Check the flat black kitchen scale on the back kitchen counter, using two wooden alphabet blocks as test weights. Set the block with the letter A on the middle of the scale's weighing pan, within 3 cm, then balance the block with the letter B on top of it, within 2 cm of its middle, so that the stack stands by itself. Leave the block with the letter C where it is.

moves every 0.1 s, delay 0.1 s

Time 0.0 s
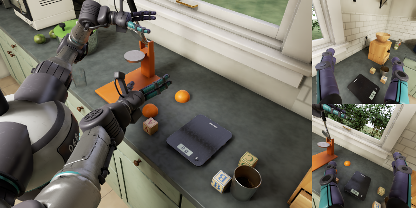C542 R490583358546507589583461460083t500450596i508549597m492549597e462568266 L491573414598507484484503401083t500550596i508451597m492451597e420610445

hold
R500502500 L500502500
R500509500e500509500 L500509500e500509500
R500518500e500518500 L500518500e500518500
R500523500e501523500 L500523500e499523500
R499524500e502523500 L500524500e498524499
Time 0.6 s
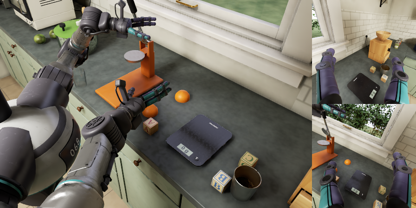C542 R490589358546507589583461460083t500450596i508549597m492549597e462572266 L491578414598507484484503401083t500550596i508451597m492451597e419614445

R499522500e501521500 L499522499e499522500
R500517500e498518500 L499517499e501518500
R500510500e496513500 L500510500e503512501
hold
R500499499
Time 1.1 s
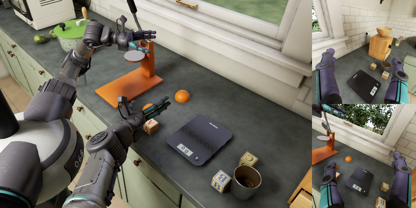C542 R490598358546507589583461460083t500450596i508549597m492549597e462583266 L491588414598507484484503401083t500550596i508451597m492451597e419625445

hold
hold
hold
L500500500499498504500t500496500i500504500m500504500
L499500500497495508500t500493500i500507500m500507500
R500500500 L500503500496493511500t500490500i500510500m500510500
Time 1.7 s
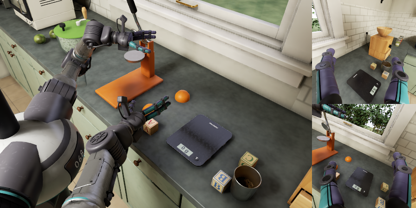C542 R490598358546507589583461460083t500450596i508549597m492549597e462583266 L491588414598509485485502401083t500549596i508452597m492452597e420624445

L501507500495491513500t500493501i500503501m500503501
L502512501495490515500t500482502i500513502m500513502
L503517501495491516500t500502500i500502500m500502500
L504522501495491516500t500502499i500501499m500501499
L504526501495490515500t500498499i500502499m500502499
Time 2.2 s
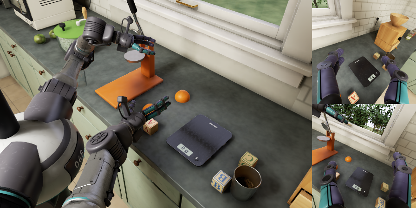C542 R490598358546507589583461460083t500450596i508549597m492549597e462583266 L492593414594534499502492400058t500534598i508465598m492465598e425616446

L504531502496490515500t500476497i500518499m500518499
L505534502496490516500t500501499i500499499m500499499
L505537501496490516500
L504541501496490515500
L503543501496489515500
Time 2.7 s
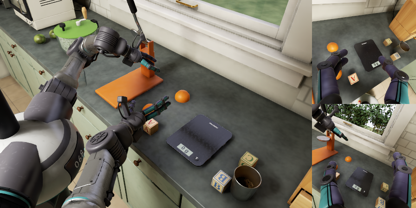C542 R490598358546507589583461460083t500450596i508549597m492549597e462583266 L494612415579561512524488404054t500532597i508467597m492467597e428613446

L501544500496489515500
L499546499496489515500
L497547499496489515500
L493547497496489515500
L490546495497488514500
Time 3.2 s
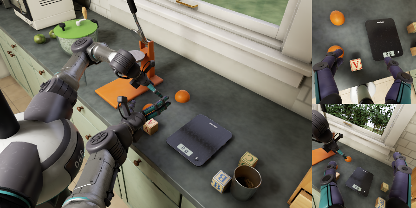C542 R490598358546507589583461460083t500450596i508549597m492549597e462583266 L494637416554581521547491412064t500538596i508463597m492463597e432613445

L487542495497488512500
L485537495498489510500
L488531496499491506500
L494525499499493503500
L497514500
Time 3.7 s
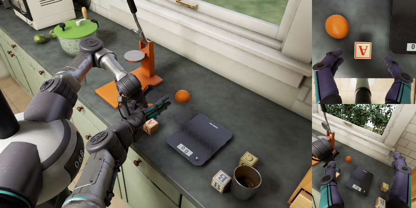C542 R490598358546507589583461460083t500450596i508549597m492549597e462583266 L487660413531591526566499425064t500538596i508463597m492463597e438613444

L499504500500499500500
hold
hold
hold
L502510500
L504521501
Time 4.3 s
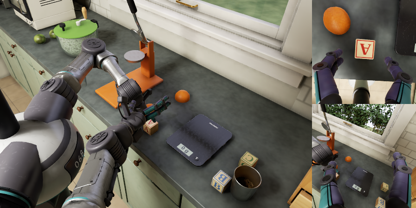C542 R490598358546507589583461460083t500450596i508549597m492549597e462583266 L487664413529592527568500427064t500538596i508463597m492463597e440614444

L505526502500501501500
L505526503
L504522503
L503517502
L501509501
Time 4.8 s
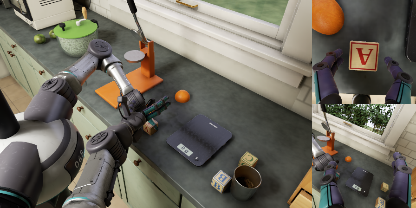C542 R490598358546507589583461460083t500450596i508549597m492549597e462583266 L489676415529592527568500426064t500538596i508463597m492463597e444615442

hold
L500500500
hold
Lt500497500i500502500m500502500
Lt500494500i500506500m500506500
Lt500491500i500509500m500509500
Lt500490500i500511500m500511500
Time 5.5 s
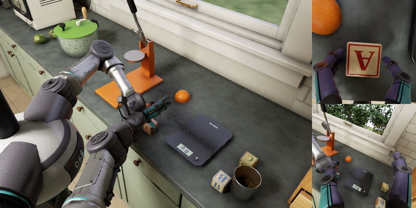C542 R490598358546507589583461460083t500450596i508549597m492549597e462583266 L489679415529592527568500426054t500533596i508467597m492467597e445615442

Li500512500m500512500
Lt500495500i500505500m500505500
Lt500506500i500501500m500501500
Lt500497500i500504500m500504500
Lt500488498i500510498m500510498
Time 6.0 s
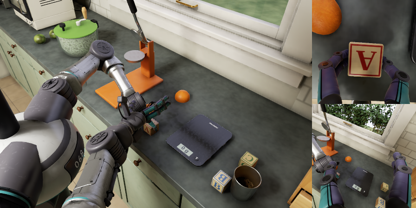C542 R490598358546507589583461460083t500450596i508549597m492549597e462583266 L489679415529592527568500426045t500530596i508474597m492475597e445615442

Lt500479495i500518496m500517496
L500498500t500481496
L501493500t500480495i500518496m500518496
L503487499
L510480498500503500500
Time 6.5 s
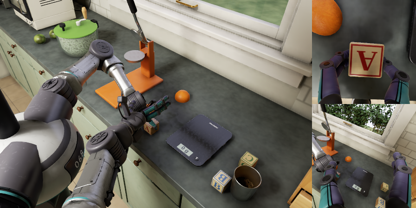C542 R490598358546507589583461460083t500450596i508549597m492549597e462583266 L490677415529592527568500426040t500528596i508477596m492477596e445615442

L518476497500506500500
L529478494500511500500
L536482493500516500500
L538486493500519500500
L537491493500519500500e518496490
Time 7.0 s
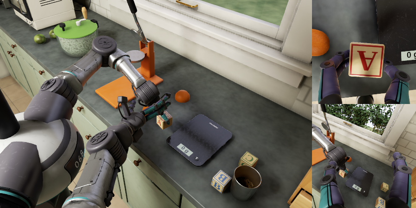C542 R490598358546507589583461460083t500450596i508549597m492549597e462583266 L504666412533592520551500414040t500528596i508477597m492477597e450610439

L536494493500519499500
L535496494500519500500
L536496494500518500500
L536498493500518499500
L534500493500516500500
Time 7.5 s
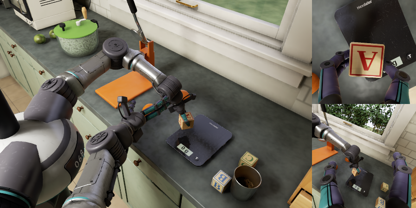C542 R490598358546507589583461460083t500450596i508549597m492549597e462583266 L524663408539592507518500402040t500528596i508477597m492478597e460608432

L532501494500514500500
L528504495500511500500
L521506496501508500500
L511504498500505499500
L503501500
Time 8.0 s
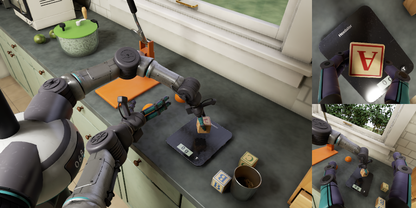C542 R490598358546507589583461460083t500450596i508549597m492549597e462583266 L539665404539592499497500400040t500528596i508477597m492478597e471611422

hold
hold
L500507500501500500500
L500514501
L499516501
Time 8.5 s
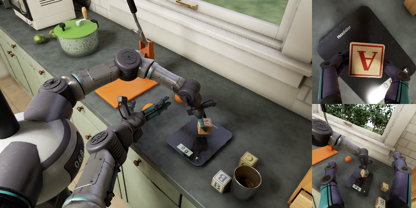C542 R490598358546507589583461460083t500450596i508549597m492549597e462583266 L540668405540592499496500400040t500528596i508477597m492478597e472612421

L499515501
L499512500
L500508500500500501500
L500504500
hold
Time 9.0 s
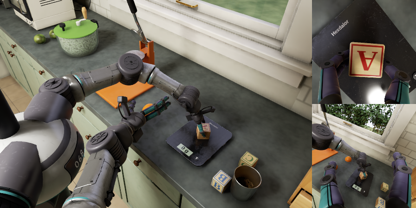C542 R490598358546507589583461460083t500450596i508549597m492549597e462583266 L540674405539592499496501400040t500528596i508477597m492478597e473616420

hold
hold
Lt500489499i500509499m500509499
Lt500499500i500501500m500501500
Lt500501500i500499500m500499500
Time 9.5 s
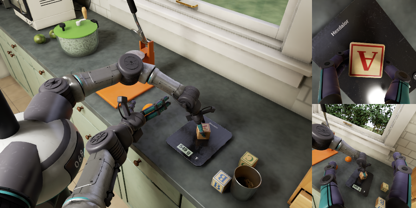C542 R490598358546507589583461460083t500450596i508549597m492549597e462583266 L540674405539592499496501400041t500529596i508477597m492477597e473616420

hold
Lt500501500i500499500m500499500
Li500499500m500499500
Lt500504500i500495500m500495500
Lt500507500i500490500m500490500
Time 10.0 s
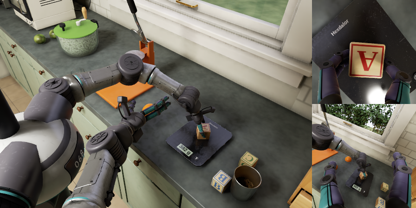C542 R490598358546507589583461460083t500450596i508549597m492549597e462583266 L540674405539592499496501400045t500531596i508475597m492475597e473616420

Lt500509500i500488500m500488500
Lt500506500
Lt500502500
hold
Lt500499500
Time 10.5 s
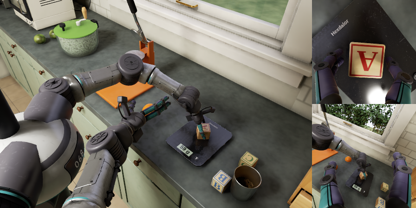C542 R490598358546507589583461460083t500450596i508549597m492549597e462583266 L540674405539592499496501400065t500539596i508463597m492463597e473616420

hold
hold
hold
L497488499
L495476496
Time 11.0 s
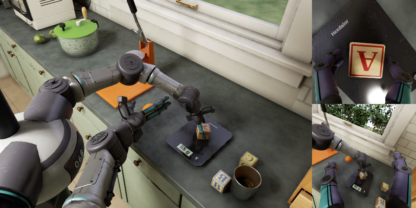C542 R490598358546507589583461460083t500450596i508549597m492549597e462583266 L539672405539592499496501400065t500538596i508463597m492463597e472614420

L494469487500504499500
L495467477499509497500
L498473471498514496500
L501482467498516496500
L502490466498517496500
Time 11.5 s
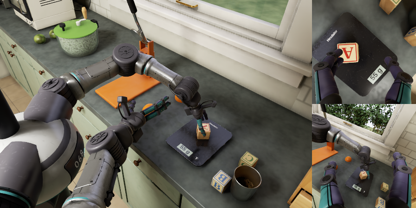C542 R490598358546507589583461460083t500450596i508549597m492549597e462583266 L537659394542590491480499402065t500538596i508463597m492463597e470608422

L503494467498517496500
L504498468498517496500
L505501467498518496500
L506503467498517496500
L506505467498516496500
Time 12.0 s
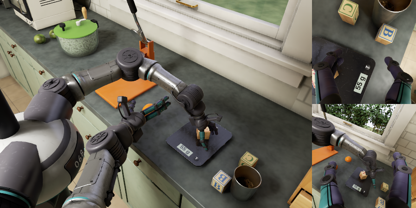C542 R490598358546507589583461460083t500450596i508549597m492549597e462583266 L540657375543586473449499414065t500538596i508463597m492463597e474609416

L506507469498515496500
L506510471498514496500
L506513476499511497500
L505513483499508498500
L503508491
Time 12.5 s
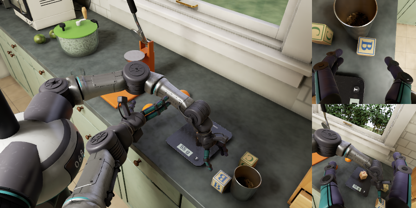C542 R490598358546507589583461460083t500450596i508549597m492549597e462583266 L543662359540583460429500430065t500538596i508463597m492463597e479615406

L501503498500501500500
hold
hold
L502509497500501500500
L504520494
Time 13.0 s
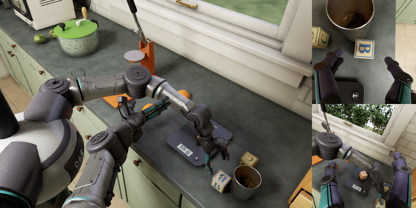C542 R490598358546507589583461460083t500450596i508549597m492549597e462583266 L544664358539582459427500431065t500538596i508463597m492463597e480617404

L506525492500501500500
L506526492
L505522494
L503517496
L502509498499500500500
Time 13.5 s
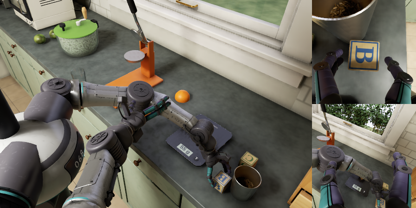C542 R490598358546507589583461460083t500450596i508549597m492549597e462583266 L546677354538582458426500432065t500538596i508463597m492463597e481626395

L501502499
hold
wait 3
Lt500497500i500503500m500503500
Lt500493500i500507500m500507500
Lt500490500i500510500m500510500
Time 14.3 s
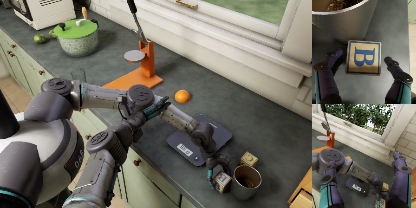C542 R490598358546507589583461460083t500450596i508549597m492549597e462583266 L547679354538582458426500433062t500537596i508464597m492464597e481628393

Lt500490500i500511500m500511500
Lt500493500i500511500m500511500
Lt500495500i500505500m500505500
Lt500503500i500502500m500502500
Lt500494499i500506499m500506499
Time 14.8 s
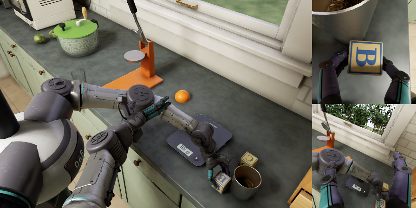C542 R490598358546507589583461460083t500450596i508549597m492549597e462583266 L547679354538582458426500433044t500530596i508475597m492475597e481628393

Lt500485497i500512497m500512497
Lt500482496i500513497m500513497
L499496501t500480495i500517496m500517496
L497490503t500479495
L496484507500499500500
L494477514500496500500
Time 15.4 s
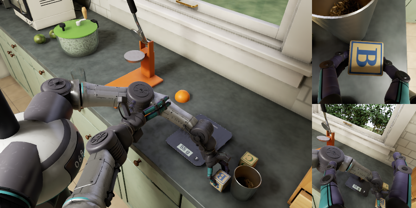C542 R490598358546507589583461460083t500450596i508549597m492549597e462583266 L546676355539582458426500432040t500528596i508477596m492477596e481626395

L492473522500491500500
L492473530500486500500
L492475535500483500500
L493479536500482500500
L494483535500481500500
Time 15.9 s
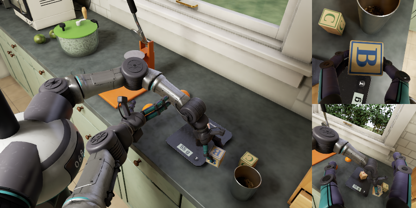C542 R490598358546507589583461460083t500450596i508549597m492549597e462583266 L543662370547582468444500417040t500528596i508477596m492477596e477614411

L495486535500481500500
L496487535500481500500
L496488535500481500500
L496490535500483500500
L496492535500485500500
